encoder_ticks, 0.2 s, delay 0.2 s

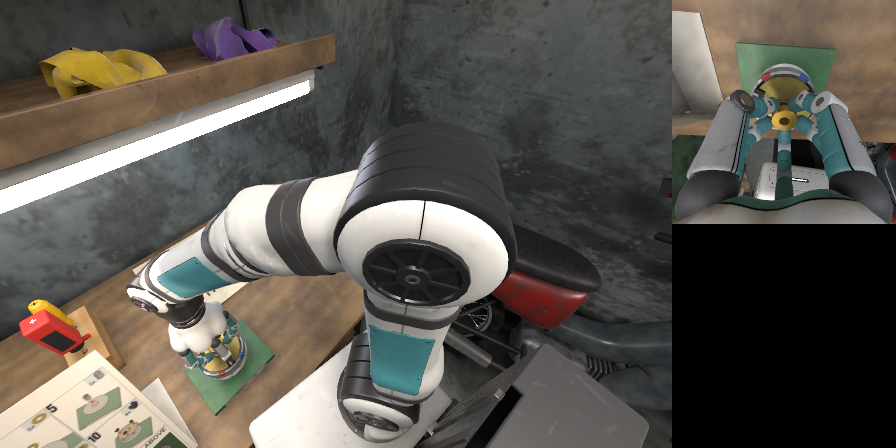R joints -37 -3 133 0 50 166, 343 212 122, 0 0 -100, -63 -78 0, 29, tips 0 -22 146, 21 -7 147, 14 18 147, -13 19 146, -21 -7 146. Torso joints 632. Base. Camera 5 138 731, 56 -43 -71, -61 -79 0
1631,2010,3565,2048,2618,3935,29,0,-22,146,21,-7,147,14,18,147,-13,19,146,-21,-7,146,632,0,0,2048

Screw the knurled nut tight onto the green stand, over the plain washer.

1629,2010,3568,2045,2616,3664,34,0,-27,146,25,-9,146,16,21,146,-15,21,146,-25,-8,146,632,0,0,2048
